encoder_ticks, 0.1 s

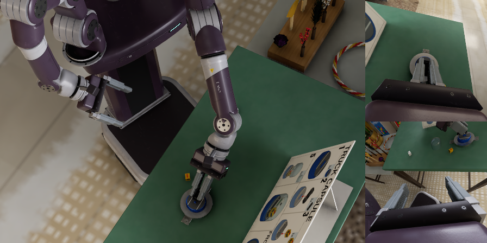R joints 58 -1 44 137 74 49 13, 261 -205 151, 50 56 -66, 62 -76 -18, 94. L joints -25 50 58 16 -115 -36 -94, 575 -181 60, 26 -70 -67, -94 -35 0, 14. Torso joints 745. Camera 1112 -473 1614, -42 22 -88, 60 80 -8
2709,2040,2544,3611,2893,2604,2196,94,1764,2622,2711,2231,743,1644,981,14,745

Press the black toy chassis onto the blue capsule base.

2709,2038,2544,3611,2891,2605,2198,94,1752,2665,2640,2266,751,1660,983,0,745
